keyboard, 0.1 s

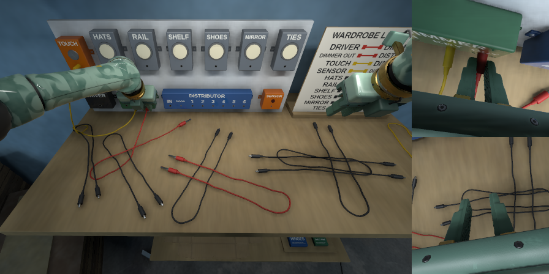R 313 263 351, -1 86 51, 100 1 0, 26. L -219 407 564, -1 87 50, 100 1 0, 12. Base. Head 0 45. Camera 471, 0 71 71, 100 0 0

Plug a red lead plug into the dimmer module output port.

L> s3 z12
